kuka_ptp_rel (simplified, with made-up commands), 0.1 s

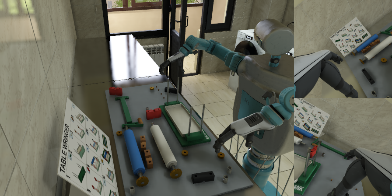R joints 113 96 -79 131 79 -69 54, 446 -372 181, 17 21 -96, 97 -20 12, 96, tips 15 -21 118, 21 115 119, 5 115 120. L joints 130 77 -92 119 86 -72 45, 497 318 229, 11 -15 -98, -99 3 -12, 96, tips 15 11 123, 21 -105 124, 4 -105 125. Torso joints 238. Base. Camera 885 757 713, -21 -84 -50, -97 25 -2

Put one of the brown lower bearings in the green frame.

L: PTP_REL {A1 -1.25, A2 -2.38, A3 -0.29, A4 -1.96, A5 0.54, A6 1.35, A7 -3.81}
